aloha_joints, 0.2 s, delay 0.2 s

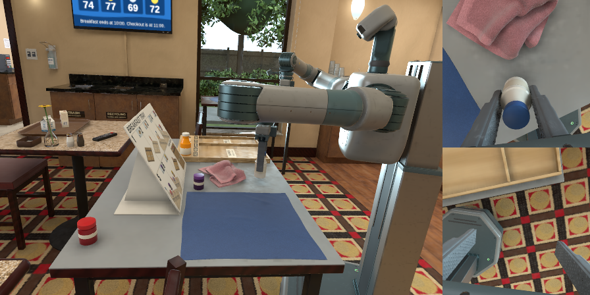R joints 102 73 -77 137 -70 104 -114, 381 -357 202, 0 0 -100, 0 -100 0, 128. L joints 94 34 -95 135 90 -85 101, 414 115 68, 0 -1 -100, -1 -100 1, 43. Torso joints 617. Base. Camera 308 1130 448, 24 -92 -30, -96 -27 5
[1.634, 0.597, -1.658, 2.362, 1.565, -1.492, 1.759, 0.34, 1.782, 1.280, -1.349, 2.384, -1.214, 1.811, -1.987, 1.00, 0.617, 0.000, 0.000, 0.000]

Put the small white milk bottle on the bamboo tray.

[1.741, 0.551, -1.585, 2.139, 1.730, -1.554, 1.540, 0.30, 1.781, 1.280, -1.350, 2.384, -1.216, 1.810, -1.988, 1.00, 0.617, 0.000, 0.000, 0.000]
